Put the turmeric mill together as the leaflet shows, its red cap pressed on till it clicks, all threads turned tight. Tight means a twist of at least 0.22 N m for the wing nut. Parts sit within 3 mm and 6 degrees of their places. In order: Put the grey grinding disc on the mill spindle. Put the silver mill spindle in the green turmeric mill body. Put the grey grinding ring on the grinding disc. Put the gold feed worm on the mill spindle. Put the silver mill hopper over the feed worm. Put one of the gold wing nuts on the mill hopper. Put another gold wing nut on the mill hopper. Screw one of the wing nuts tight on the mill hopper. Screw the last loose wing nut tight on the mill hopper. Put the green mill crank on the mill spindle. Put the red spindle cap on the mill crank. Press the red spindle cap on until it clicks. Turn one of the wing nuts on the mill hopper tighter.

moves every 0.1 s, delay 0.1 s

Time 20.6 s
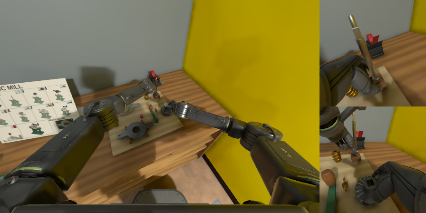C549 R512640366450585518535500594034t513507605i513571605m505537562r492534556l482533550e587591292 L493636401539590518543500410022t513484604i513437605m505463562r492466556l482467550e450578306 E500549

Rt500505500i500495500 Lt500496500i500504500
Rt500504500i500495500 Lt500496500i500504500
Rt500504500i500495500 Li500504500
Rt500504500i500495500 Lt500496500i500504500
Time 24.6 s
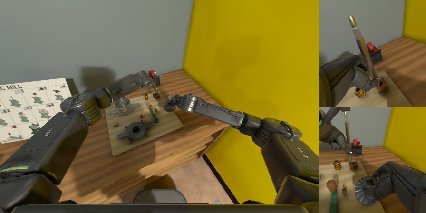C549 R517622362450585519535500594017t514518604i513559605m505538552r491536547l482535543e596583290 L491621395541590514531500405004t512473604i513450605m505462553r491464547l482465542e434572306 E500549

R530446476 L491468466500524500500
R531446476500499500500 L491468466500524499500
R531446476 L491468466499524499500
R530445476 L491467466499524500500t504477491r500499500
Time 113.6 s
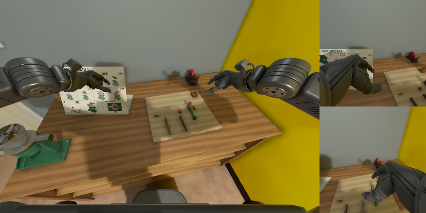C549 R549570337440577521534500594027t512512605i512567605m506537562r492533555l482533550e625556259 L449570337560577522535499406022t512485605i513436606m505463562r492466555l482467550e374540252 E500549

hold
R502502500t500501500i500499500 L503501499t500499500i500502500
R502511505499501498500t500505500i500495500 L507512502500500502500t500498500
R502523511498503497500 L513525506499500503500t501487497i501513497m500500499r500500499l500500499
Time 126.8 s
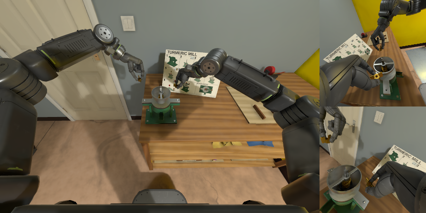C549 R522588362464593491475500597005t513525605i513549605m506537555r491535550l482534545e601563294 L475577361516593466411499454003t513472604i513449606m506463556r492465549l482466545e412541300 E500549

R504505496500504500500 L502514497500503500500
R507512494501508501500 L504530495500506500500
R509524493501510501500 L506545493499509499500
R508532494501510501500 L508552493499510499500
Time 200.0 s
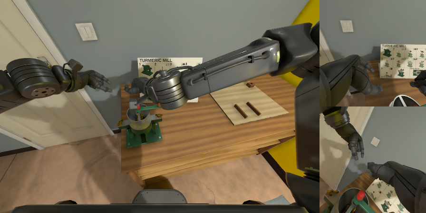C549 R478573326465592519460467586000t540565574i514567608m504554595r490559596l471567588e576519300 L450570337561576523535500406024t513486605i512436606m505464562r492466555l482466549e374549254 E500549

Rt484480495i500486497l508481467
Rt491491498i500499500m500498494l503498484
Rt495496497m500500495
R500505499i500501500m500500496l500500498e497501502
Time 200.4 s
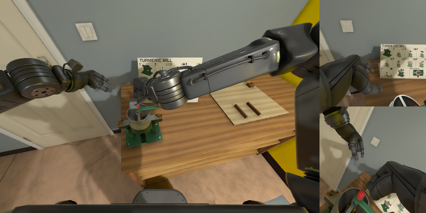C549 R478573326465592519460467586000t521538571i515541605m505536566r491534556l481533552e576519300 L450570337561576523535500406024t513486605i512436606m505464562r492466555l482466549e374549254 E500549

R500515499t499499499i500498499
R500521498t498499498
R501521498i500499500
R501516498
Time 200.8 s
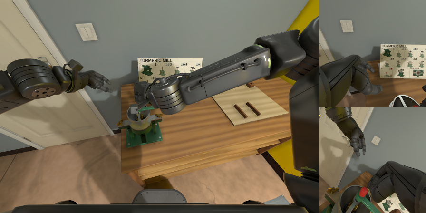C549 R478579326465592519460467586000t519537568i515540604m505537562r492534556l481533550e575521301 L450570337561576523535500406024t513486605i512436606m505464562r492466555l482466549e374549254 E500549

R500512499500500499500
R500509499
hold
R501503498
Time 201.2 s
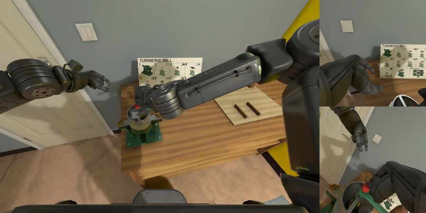C549 R478583326465592519460467586000t518537567i515540605m505537562r492534556l481533550e574525303 L450570337561576523535500406024t513486605i512436606m505464562r492466555l482466549e374549254 E500549

hold
R501503499
hold
hold
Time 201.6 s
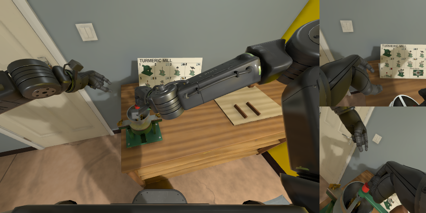C549 R478583326465592519460467586000t518537567i515540605m505537562r492534556l481533550e574525303 L450570337561576523535500406024t513486605i512436606m505464562r492466555l482466549e374549255 E500549

R501505499
R501508499
R501510499
R500510499499500500500
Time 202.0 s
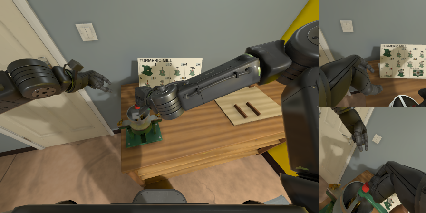C549 R478583326465592519460467585000t518537567i514541605m505537562r492534556l481533550e574525303 L450570337561576523535500406024t513486605i512436606m505464562r492466555l482466549e374549255 E500549

R500511499i500498499
R499511500
R499512500i500497499
hold
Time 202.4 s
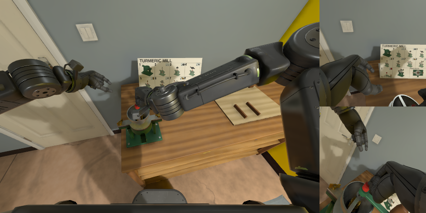C549 R478583326464591520460466585000t518537567i514541605m505537562r492534556l481533550e574526304 L450570337561576523535500406024t513486605i512436606m505464562r492466555l482466549e374549255 E500549

R499512499
hold
R498512499
L500500500
R498511499i500498499
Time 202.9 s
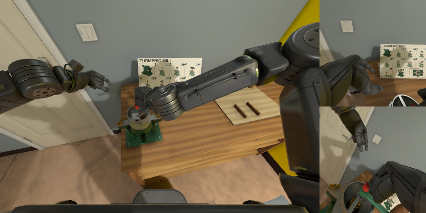C549 R477583326464591520461466585000t518537567i514542605m505537562r492534556l481533550e574526304 L450570337561576523535500406024t513486605i512436606m505464562r492466555l482466549e374549256 E500549

hold
hold
R499512499i500498499
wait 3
R499513499
R499514499
Ri500499499
R499514498
hold
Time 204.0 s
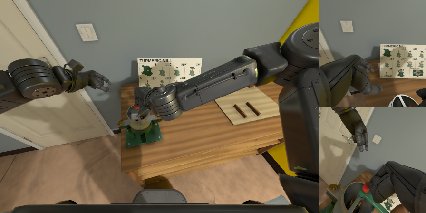C549 R477583326464591520461466585000t518537567i514541605m505537562r492534556l481533550e573526305 L450570337561576523535501406024t513486605i512436606m505464562r492466555l482466549e374549256 E500549

R499515498i500500499
R500515499
hold
R500514501i500500499
hold
R499514502
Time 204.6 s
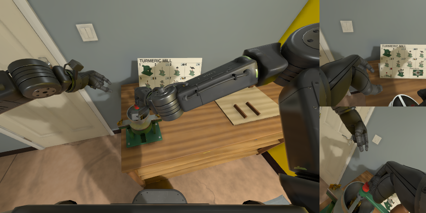C549 R477583326464591520461466585000t518537567i514542605m505537562r492534556l481533550e573527305 L450570337561576523535501406024t513486605i512436606m505464562r492466555l482466549e374549256 E500549

R498515501
Ri499500500
R497515500i499501500
R497515499
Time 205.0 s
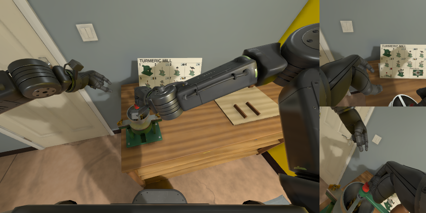C549 R477583327464591520461466585000t518537567i514542605m505537562r492534556l481533550e573527305 L450570337561576523535501406024t513486605i512436606m505464562r492466555l482466549e374549256 E500549

hold
R498515498
hold
R499514499
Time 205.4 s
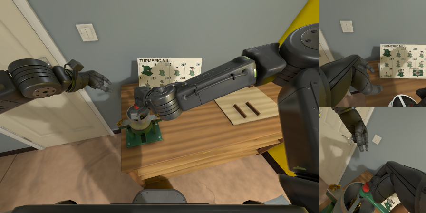C549 R477583326464591520461466585000t518537567i514542605m505537562r492534556l481533550e573527305 L450570338561576523535501406024t513486605i512436606m505464562r492466555l482466549e374549256 E500549

hold
hold
R499515500
R499516500
hold
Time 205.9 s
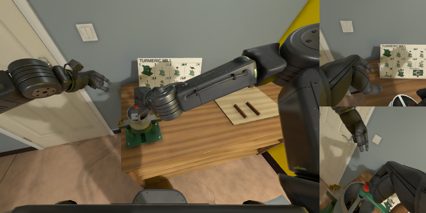C549 R477583326464591520461465585000t518537567i514543605m505537562r492534556l481533550e573527305 L450570337561576523535501406024t513486605i512436606m505464562r492466555l482466549e374549256 E500549

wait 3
R499517499
hold
hold
R499517500
hold
hold
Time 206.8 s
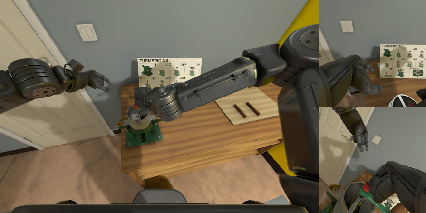C549 R477583326464591521461465585000t518537567i514544605m505537562r492534556l481533550e573527305 L450570338561576523535501406024t513486605i512436606m505464562r492466555l482466549e374549256 E500549

R500502500
R502488501496500498500
R501482501496500498500i500499499e503483492
R502481499e503484492
R502488497499500500500i500502501e502490495
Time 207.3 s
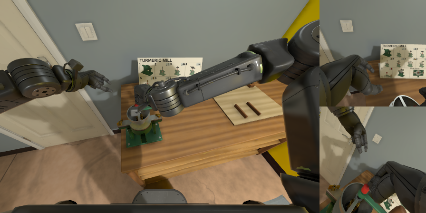C549 R478580326466592517460469586000t518537567i514540604m505537562r492534556l481533550e575524302 L450570337561576523535500406024t513486605i512436606m505464562r492466555l482466549e375549254 E500549

R501494497i500501501e501497499
hold
hold
hold
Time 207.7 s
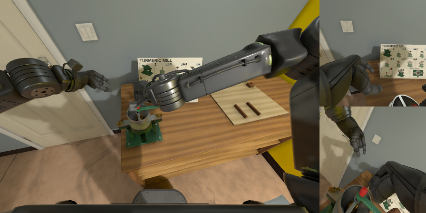C549 R478577326466593517460470587000t518537567i515540605m505537562r492534556l481533550e575521301 L450570337561576523535500406024t513486605i512436606m505464562r492466555l482466549e374549255 E500549

hold
hold
R501501499
R501502499
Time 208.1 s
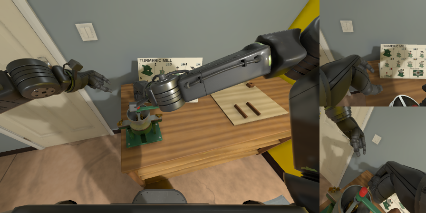C549 R478577325466593517460470587000t518537567i515541605m505537562r492534556l481533550e575521301 L450570337561576523535500406024t513486605i512436606m505464562r492466555l482466549e374549254 E500549

hold
hold
R501500498
hold
hold
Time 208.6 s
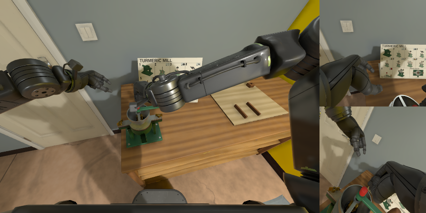C549 R478578325466593517460470587000t518537567i515541605m505537562r492534556l481533550e575521301 L450570337561576523535500406024t513486605i512436606m505464562r492466555l482466549e374549254 E500549

R501507499501500500500
R501514498502500501500
R501517498
R500515498
hold
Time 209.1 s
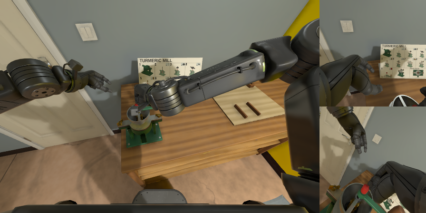C549 R478581325465592518460468586000t518537567i515541605m505537562r492534556l481533550e575524303 L450570337561576523535500406024t513486605i512436606m505464562r492466555l482466549e374549254 E500549

R501504498i500499500
hold
hold
hold
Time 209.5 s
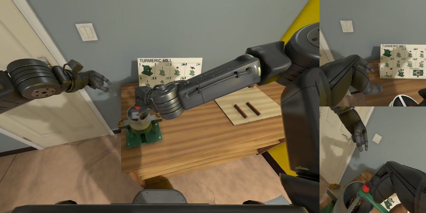C549 R478583325465592518460468586000t518537567i514541605m505537562r492534556l481533550e574526304 L450570337561576523535500406024t513486605i512436606m505464562r492466555l482466549e374549255 E500549

R500504499
R500507499
R500509499
R500510499i500498499
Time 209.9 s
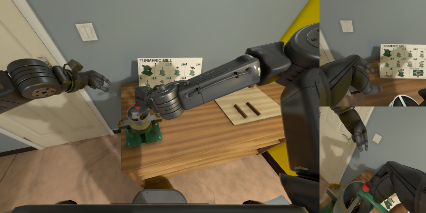C549 R478583326465592519460467586000t518537567i514541605m505537562r492534556l481533550e574526304 L450570337561576523535500406024t513486605i512436606m505464562r492466555l482466549e374549255 E500549

R500511499
Ri500496499
R499512499i501494498
Ri501492498
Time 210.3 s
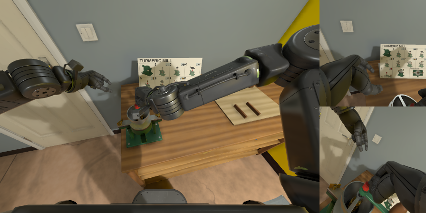C549 R478583326464591519461466585000t518537567i514544606m505537562r492534556l481533550e574527305 L450570337561576523535501406024t513486605i512436606m505464562r492466555l482466549e374549255 E500549

hold
R498512500i501493498
Ri501494498
R498512499
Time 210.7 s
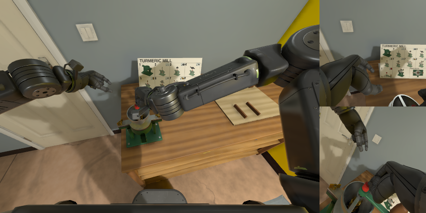C549 R478583326464591520461466585000t518537567i514541605m505537562r492534556l481533550e574527305 L450570337561576523535500406024t513486605i512436606m505464562r492466555l482466549e374549255 E500549

hold
hold
R498512499
hold
Ri501493498
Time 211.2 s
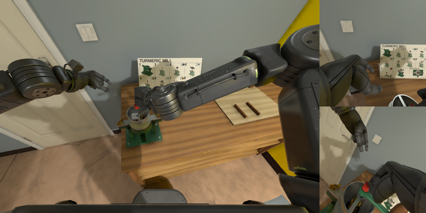C549 R477583326464591520461466585000t518537567i514542605m505537562r492534556l481533550e574527305 L450570337561576523535500406024t513486605i512436606m505464562r492466555l482466549e374549255 E500549

hold
hold
Ri501494498
R499513498i501494498
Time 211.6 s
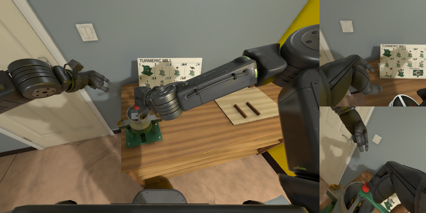C549 R477583326464591520461466586000t518537567i514540604m505537562r492534556l481533550e574527305 L450570337561576523535500406024t513486605i512436606m505464562r492466555l482466549e374549255 E500549

R499514498
hold
Ri501494498
R499515498
R500515498i501495498
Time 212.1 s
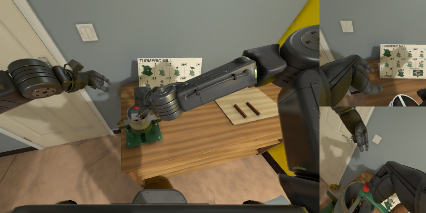C549 R477583326464591520461466585000t518537567i514540605m505537562r492534556l481533550e573528305 L450570337561576523535501406024t513486605i512436606m505464562r492466555l482466549e374549255 E500549

hold
R500514499
R500514500
R500515501
hold
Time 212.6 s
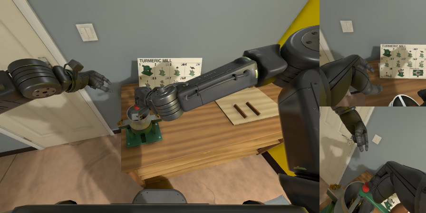C549 R477583326464591520461466585000t518537567i515540604m505537562r492534556l481533550e574528305 L450570337561576523535500406024t513486605i512436606m505464562r492466555l482466549e374549255 E500549

R499515501i501495498
R498514500
R497515500i500495498
R497515499i500498498
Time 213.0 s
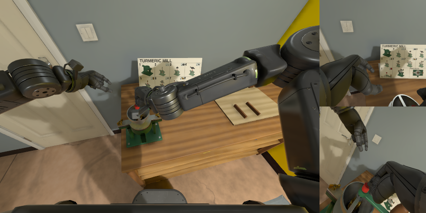C549 R477583327464591520461466585000t518537567i515538604m505537562r492534556l481533550e574528305 L450570337561576523535501406024t513486605i512436606m505464562r492466555l482466549e374549256 E500549

R497515498
Ri500499499
R498515497i500499499
R499515497i499500499
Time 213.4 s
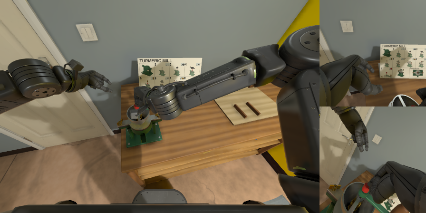C549 R477583326464591520461466585000t518537568i515538604m505537562r492534556l481533550e573528305 L450570337561576523535500406024t513486605i512436606m505464562r492466555l482466549e374549256 E500549

R500515498i500498499
Ri500499499
Ri500499499
Ri499500499
Ri499500499
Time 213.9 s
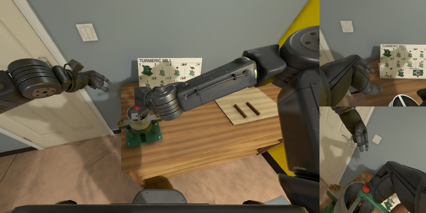C549 R477583326464591520461466585000t518537567i515540604m505537562r492534556l481533550e574528305 L450570337561576523535501406024t513486605i512436606m505464562r492466555l482466549e374549256 E500549

Ri499501500
R499511499i499501500
R501493500i499502500
R505474501497500499500i499502500e509480489
R520462504496505502500i499503500e525477482
R539462504494510506500i500501500e541483476
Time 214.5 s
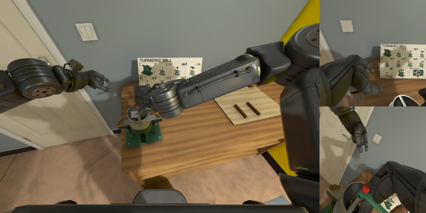C549 R478580326465592518460468586000t518537567i515539604m505537562r492534556l481533550e575525303 L450570337561576523535500406024t513486605i512436606m505464562r492466555l482466549e375549254 E500549

R555474505492514509500e553497473
R562483508491516511500i500501500e558507470
R564489510491517511500i500501500e557512466
R565490510491517511500i500501500
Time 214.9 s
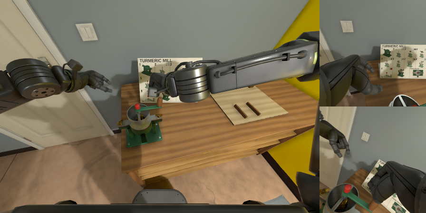C549 R494569328459590516476473593000t518537567i515538604m505537562r492534556l481533550e592522293 L450570337561576523535500406024t513486605i512436606m505464562r492466555l482466549e374549255 E500549

R565490509491518510500i500501500
R566489508491518510500i500501500
R566490509491518510500i499500500
R565490509492518511500i499500500e534520457
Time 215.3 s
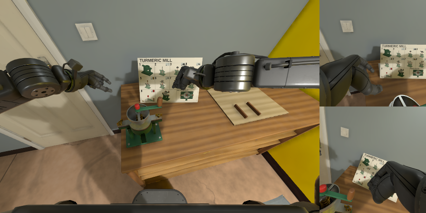C549 R517565332451586515500482598000t518537568i515538604m505537562r492534556l481533550e611527279 L450570337561576523535500406024t513486605i512436606m505464562r492466555l482466549e374549254 E500549

R564491509492517511500i500501501
R561490508492517510500i500502501
R554492507492515508500
R543493506494512507500
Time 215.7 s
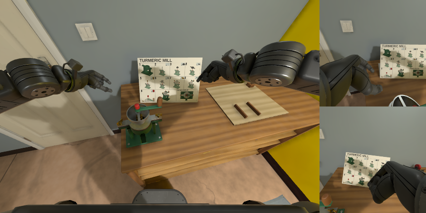C549 R539561336443580518523494597000t518537567i515538604m505537562r492534556l481533550e623535263 L450570337561576523535500406024t513486605i512436606m505464562r492466555l482466549e374549254 E500549

R526496503496507504500
hold
R503500499500501500500
R500500499
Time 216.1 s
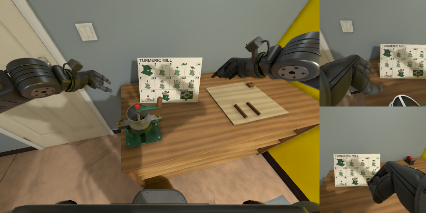C549 R550559338440577520533502594000t518537567i515540605m505537562r492534556l481533550e626539257 L450570337561576523535500406024t513486605i512436606m505464562r492466555l482466549e374549255 E500549

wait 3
R499500499
hold
R499500499
hold
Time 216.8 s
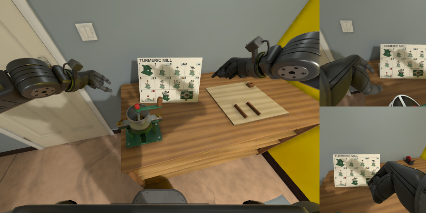C549 R550559338440577520533501594000t518537567i515540605m505537562r492534556l481533550e626539257 L450570337561576523535500406024t513486605i512436606m505464562r492466555l482466549e374549255 E500549

hold
B496499504
B485497516
B469494532
